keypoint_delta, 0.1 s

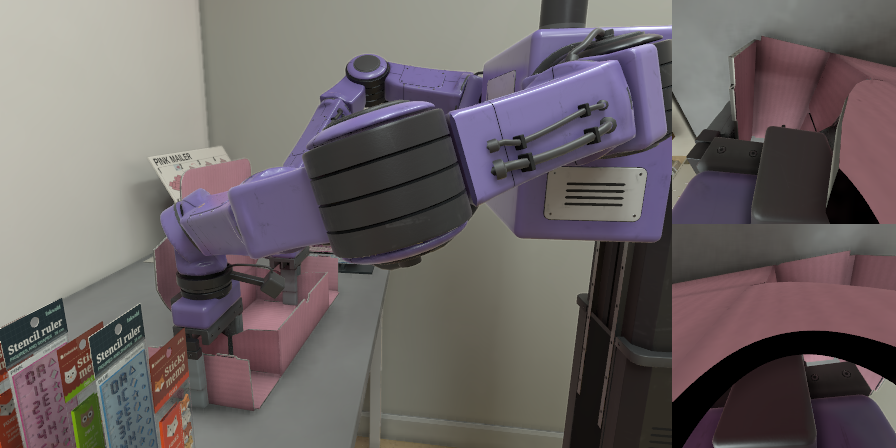R -89 343 833, 0 100 0, 23 0 97, 7. L -165 340 559, 2 100 5, 24 -6 97, 94. Base. Camera 358, 0 23 97, 100 1 0

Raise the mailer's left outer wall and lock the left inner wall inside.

R498511502502500506499500494 L499505507499502497499499496 B500500500
